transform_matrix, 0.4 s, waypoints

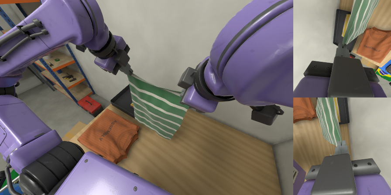R 354 -5 1338, 55 17 -82, 84 -14 53, 2. L 399 217 1334, 52 -9 -85, -83 14 -53, 2. Base. Head 22 48. Camera 123 30 1546, 62 25 -74, 37 -93 0
right matrix: 0.029 0.838 0.545 0.354 0.975 -0.144 0.170 -0.005 0.221 0.527 -0.821 1.338; gripper: 0.002
left matrix: -0.169 -0.835 0.524 0.399 -0.986 0.141 -0.092 0.217 0.003 -0.532 -0.847 1.334; gripper: 0.002
base: 0.000 0.000 0.000
head: 0.383 0.838

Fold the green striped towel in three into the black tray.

right matrix: 0.030 0.838 0.545 0.354 0.975 -0.145 0.170 -0.005 0.221 0.527 -0.821 1.338; gripper: 0.000
left matrix: -0.169 -0.835 0.524 0.399 -0.986 0.142 -0.092 0.217 0.003 -0.532 -0.847 1.334; gripper: 0.000
